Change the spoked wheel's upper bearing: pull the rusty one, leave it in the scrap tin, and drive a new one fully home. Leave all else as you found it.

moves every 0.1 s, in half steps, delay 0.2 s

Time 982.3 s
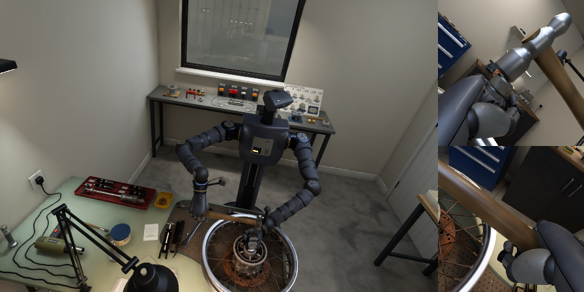C533 R508733439516599503488505401000t535565602i521541564m506540564r490538559l477537555e471700534 L550735420403492476475528593000t534434602i520458563m506460564r490463560l478465557e649712489

R508630499510498537500i500506493r500505494
R501424496496498468500e488486515
R492378503491500461500e483472518 Lr499494491
R504582505505500528500i500506492m500508495l501502500e511514488
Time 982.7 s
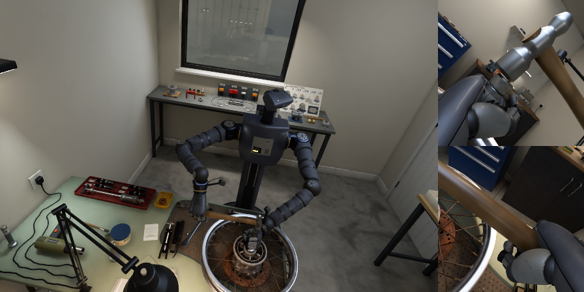C533 R508733439515599503488505401000t534565602i521541564m505540564r490538559l477537554e471700534 L550735420403492476475528593000t534435602i520458564m506460564r490463560l478465557e649712489

R510632499510498537500i500506493
R500424494496498468500
R492380503491500461500l502501500
R504582505505500528500i499506492r500505494
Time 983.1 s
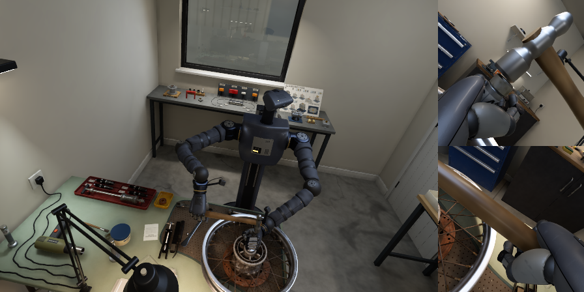C533 R508733439516599503488505401000t535565602i521541564m505540564r490538559l476538554e470699534 L550735420403492476475528593000t535435602i520458564m506460564r490463560l478465557e649712489

R509630501510498537500i499506494e513528487 Lt499499499
R500424494496498468500e488482515 Li501500499r499494491
R494378500491500459500e484472516
R504582505505500528500e511516488
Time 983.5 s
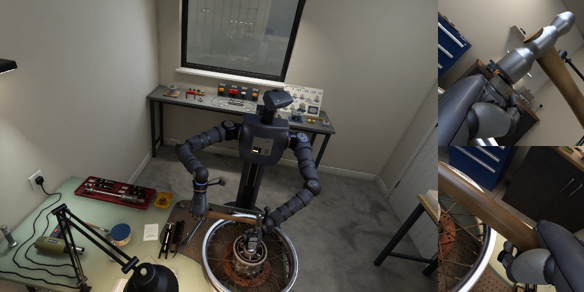C533 R508733439515599503488505401000t534565602i520541563m505540564r490538559l477537555e471699534 L550735420403492476474528593000t534435602i520458564m506460564r490463560l478465557e649712489

R509630501510498537500m499508495
R500422494496500468500
R494382500491500461500i501507494 Lt499498500
R503582503505500528500i501506492e511512488 Li499500500r498494491
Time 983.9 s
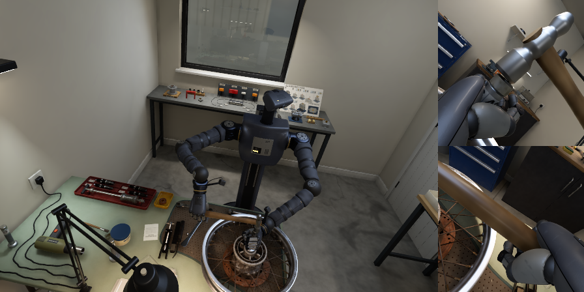C533 R508733439516599503488505401000t534565602i520541563m505540564r490538559l477537555e470699534 L550735420403492476475528593000t534435602i521458563m506460564r490463560l478465557e649712489

R509630501510498537500i501506494m500508496e511522488
R501424496496498468500
R494378500491500459500 Ll499495490
R502582506505500528500i500506492l501502499
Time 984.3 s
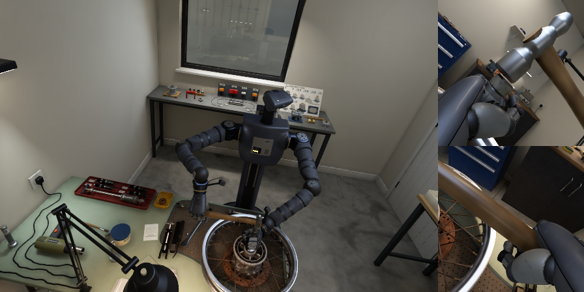C533 R508733439515599503488505401000t534565602i521541563m505540564r490538559l477537555e470698534 L550735420403492476474528593000t534435603i521458564m506460564r490463560l478465557e649712489

R509632501510498537500 L502504499t500498498
R502424493496498468500i500507495e489486516
R490304501485500435500e480456521
R492368509487500456500
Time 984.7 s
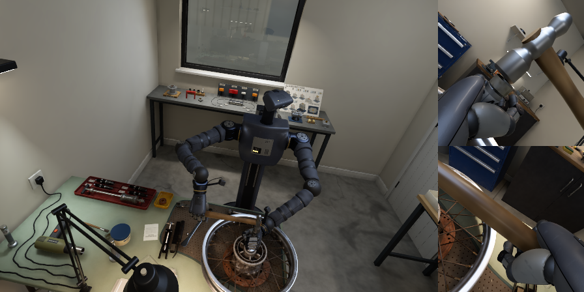C533 R508733439516599503488505401000t535564602i521541563m505540564r490538559l477537555e470699534 L550735420403492476474528593000t534435603i520458564m506460564r490463560l478465557e649712489

R497472505
hold
Li501500499l500495490
hold
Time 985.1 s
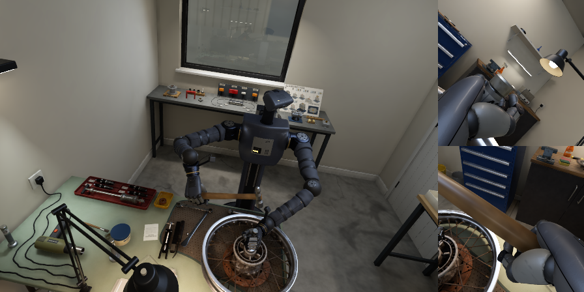C533 R507706440543590497489501401000t535564602i521541565m506539565r491537558l476537554e468693537 L550735420403493475474528593000t534434602i520458564m506460564r490463560l478465557e649712489

Ri499506492r499506495 Lr499494491
R500500500 Lt499499498
R504524499501500502500
R509644497510500543500l503502499
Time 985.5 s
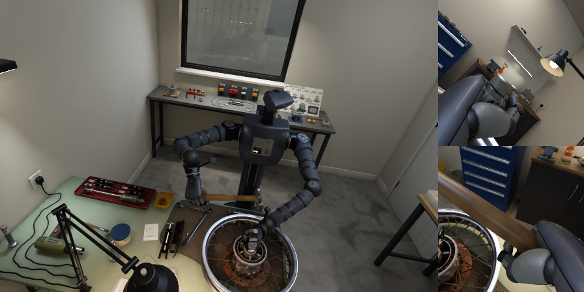C533 R507707439542591497489502401000t535564602i521541565m506539565r490537558l476537554e468693536 L550735420403493475474527593000t535434602i521458563m506460564r490463560l478465557e649712489

R511726496517500570500i500506491
R504556499504500513500r500506494e502512499 Lt499499500
R492340501486500446500e478466524 Li499500500
R492444503495500485500m500508494r500506494e492486509 L500504500
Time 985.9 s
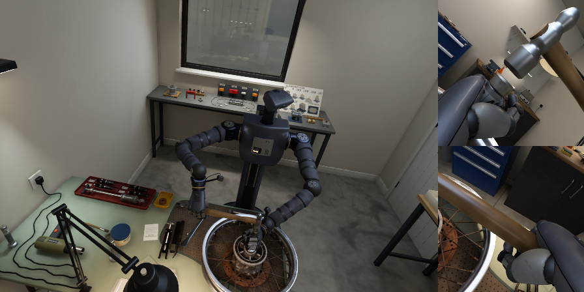C533 R508734439515599504488506401000t534564602i520541564m505540565r490537560l477537554e471699534 L550735420403492476474528593000t534434601i521458563m506460564r490463560l478465557e649712489

R508644499510498549500l502502501e520530479
R508574497506498519500e503514497 Lr500494491l500495489
R494352496489500447500r500505493e482472521 Lt500499500
R489422504494502477500i501507494e489482512
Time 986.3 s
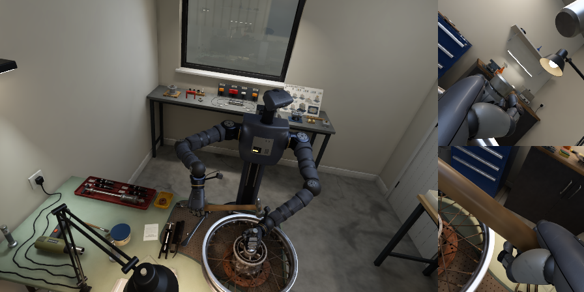C533 R507733440515599503488505401000t535564602i520540563m505540564r490539560l477538554e471699534 L550735421403493476474528593000t534435601i520458563m506460564r490463560l478465557e648712489

R505638503509500546500e517526482
R508596499508498523500i501507495l501501499e506522494 L503504497
R498366494490498451500r500504493e484478520 Lt500498499i501500500
R489408504492500471500i501507495e487478513
